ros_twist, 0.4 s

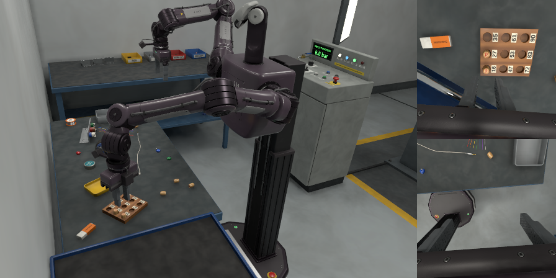R 283 -432 276, 0 0 -100, 0 -100 0, 110. L 622 191 87, 0 0 -100, -87 -50 0, 27. Base. Camera 757 1051 775, -39 -78 -48, -90 43 5

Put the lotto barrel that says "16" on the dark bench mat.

right_twist: {linear: {x: 0.000, y: 0.000, z: 0.000}, angular: {x: 0.00, y: 0.00, z: 0.00}}
right_gripper: {position: 0.110}
left_twist: {linear: {x: 0.001, y: 0.002, z: -0.117}, angular: {x: 0.00, y: 0.00, z: 0.00}}
left_gripper: {position: 0.026}
cmd_vel: {linear: {x: 0.000, y: 0.000}, angular: {z: 0.000}}
